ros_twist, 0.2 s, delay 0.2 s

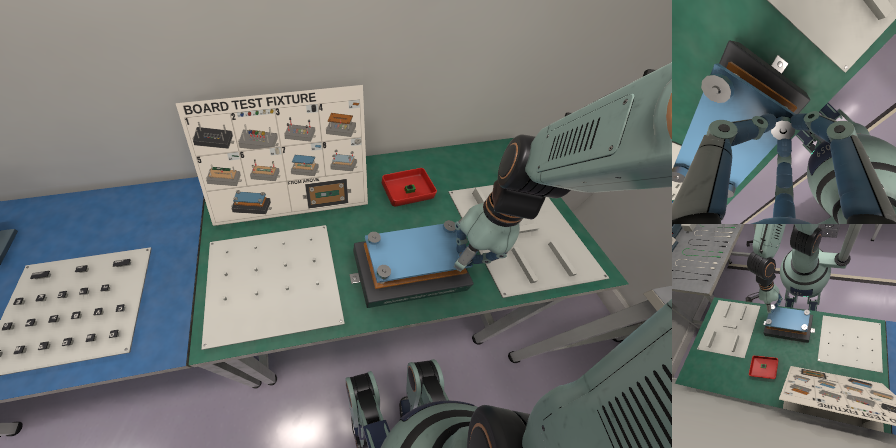R 276 -113 116, -1 0 -100, -99 -10 1, 20, tips 0 -18 145, 15 9 145, -16 10 145. Base. Head -10 56. Camera 50 197 643, 55 -10 -83, -17 -98 0

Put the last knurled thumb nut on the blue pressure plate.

twist: {linear: {x: 0.000, y: 0.000, z: 0.000}, angular: {x: 0.00, y: 0.00, z: 0.75}}
gripper: {position: 0.022}
thumb: {thumb_x: 0.000, thumb_y: -0.061, thumb_z: 0.023}
index: {index_x: 0.068, index_y: 0.042, index_z: 0.033}
middle: {middle_x: -0.058, middle_y: 0.046, middle_z: 0.028}
cmd_vel: {linear: {x: 0.000, y: 0.000}, angular: {z: 0.00}}
head: {pan: 0.00, tilt: 0.00}
